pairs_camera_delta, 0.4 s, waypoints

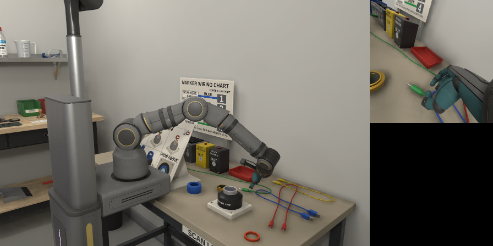R 275 261 1202, -32 87 39, 47 -21 86, 6, tips 15 26 90, 15 53 92, 6 36 62. Base. Camera 531, 0 -98 -21

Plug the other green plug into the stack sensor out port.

position x=-7 y=+28 z=+8 rotation rx=+0.4 ry=+0.3 rz=-0.3 grip=+1 thumb thumb_x=+0 thumb_y=+0 thumb_z=+0 index index_x=+0 index_y=+0 index_z=+0 middle middle_x=+0 middle_y=+0 middle_z=+0
